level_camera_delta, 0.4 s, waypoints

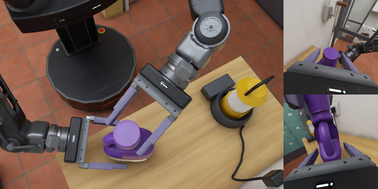R -32 615 95, 97 26 -5, -5 0 -100, 100. L -17 470 95, -61 44 -66, -73 0 68, 80. Camera 687, 3 93 37, 100 -3 0

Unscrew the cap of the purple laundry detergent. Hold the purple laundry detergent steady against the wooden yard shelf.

R511503499500501500482 L496503495500500500484
